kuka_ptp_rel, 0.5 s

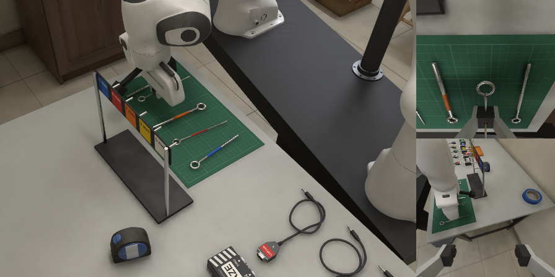R joints -10 -1 -1 131 58 67 54, 571 -323 261, 12 77 -63, 99 -14 3, 80. L joints -99 -37 147 112 36 46 33, 445 -98 43, -11 -1 -99, 14 -99 0, 1. Camera 786 697 852, -35 -56 -75, -88 47 6

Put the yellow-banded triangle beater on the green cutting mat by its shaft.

R: PTP_REL {A1 0.00, A2 0.07, A3 0.00, A4 -0.05, A5 0.00, A6 0.01, A7 -0.01}
L: PTP_REL {A1 0.41, A2 -0.51, A3 -0.48, A4 -0.20, A5 0.70, A6 0.15, A7 -0.43}
L: GRIP(0.0)
